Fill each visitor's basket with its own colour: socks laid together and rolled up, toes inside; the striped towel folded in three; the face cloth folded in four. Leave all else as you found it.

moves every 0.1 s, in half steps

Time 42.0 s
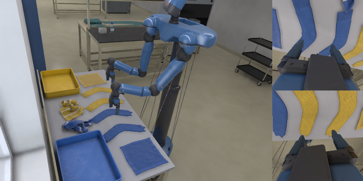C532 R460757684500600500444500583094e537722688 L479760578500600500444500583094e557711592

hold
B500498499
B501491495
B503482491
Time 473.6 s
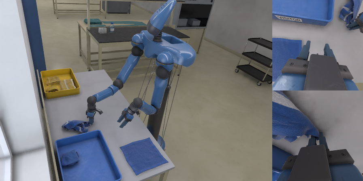C532 R431803581499600494515506599016e482738647 L493764540449585485464495593049e566762596

hold
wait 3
R502500500500500500500
hold
R500502500
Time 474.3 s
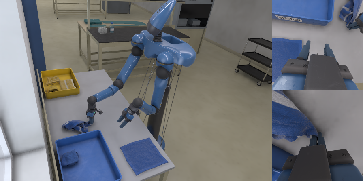C532 R432803581499600494515507599008e482738647 L493764540449585485464495593049e566762596

hold
hold
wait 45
R500492502500498502500
R502482504500496504500
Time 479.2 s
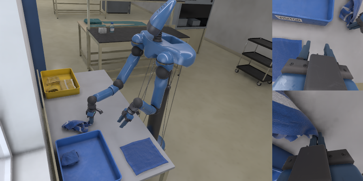C532 R432801581498600493514507599008e482739647 L493764540449585485464495593049e566762596

R504470504500494504495
R504460506500494506500
R501456508499494508500
R503458510499490508500
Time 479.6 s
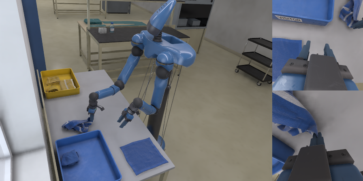C532 R432793583493599493509508599005e485741650 L493764540449585485464495593049e566762596

R503458510499482510500
R503458512501474512500
R505460514501470514500
R507460515499470514500
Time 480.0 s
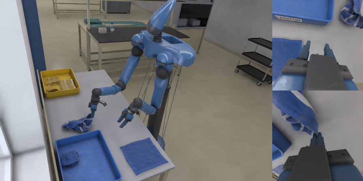C532 R433785585486599491491508599005e488745653 L493764540449585485464495593049e566762596

R507460517501468516500
R507458517501468516500
R509460517501468514500
R509462517499468514500
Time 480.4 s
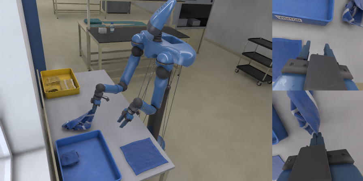C532 R435776589478597486467506594005e492748657 L493764540449585485464495593049e566762596

R509462517499468516500
R509462519501470516500
R509460517501470516500
R509462515503470516500
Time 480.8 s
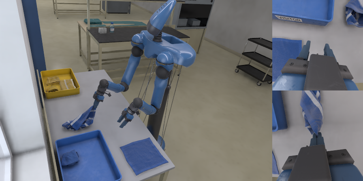C532 R437766593469593479443500582005e495752661 L493764540449585485464495593049e566762596

R507464515507472517500
R507466515511474519500
R507466515513474519500
R509466515513474519500
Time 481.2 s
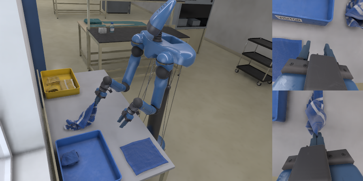C532 R438759596461590479429485569005e497753662 L493764540449585485464495593049e566762596

R509466515511474521500
R509466515511472521500
R509466513513472519500
R509464513513474519500
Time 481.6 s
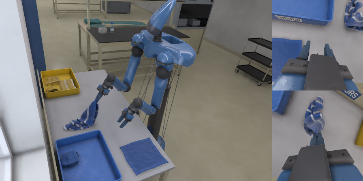C532 R440751599452585477420468551005e500754663 L493764540449585485464495593049e566762596

R509466513511474521500
R509466513511474521500
R509466513513474521500
R509464513513474519500
